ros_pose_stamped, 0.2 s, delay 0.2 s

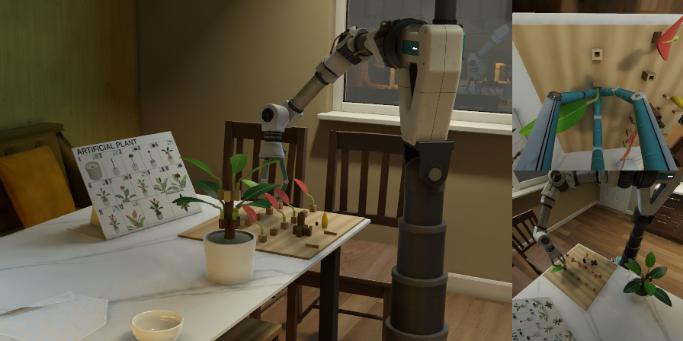R 302 -637 50, 7 23 -97, -42 89 18, 4, tips 0 -8 199, 8 5 199, -7 4 199. Base. Camera 656 1736 698, -13 -97 -22, -99 13 1
pose: {position: {x: 0.3017, y: -0.6373, z: 0.0496}, orientation: {x: -0.208, y: 0.971, z: 0.105, w: 0.060}}
gripper: {position: 0.0042}
thumb: {thumb_x: 0.0000, thumb_y: -0.0082, thumb_z: 0.1990}
index: {index_x: 0.0082, index_y: 0.0052, index_z: 0.1991}
middle: {middle_x: -0.0065, middle_y: 0.0039, middle_z: 0.1992}
base: {forward: 0.0000, left: 0.0000, turn_left: 0.000}

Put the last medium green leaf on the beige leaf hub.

pose: {position: {x: 0.3016, y: -0.6380, z: 0.0735}, orientation: {x: -0.208, y: 0.971, z: 0.105, w: 0.060}}
gripper: {position: 0.0000}
thumb: {thumb_x: 0.0000, thumb_y: -0.0027, thumb_z: 0.1976}
index: {index_x: 0.0012, index_y: 0.0003, index_z: 0.1965}
middle: {middle_x: -0.0005, middle_y: 0.0001, middle_z: 0.1966}
base: {forward: 0.0000, left: 0.0001, turn_left: 0.000}
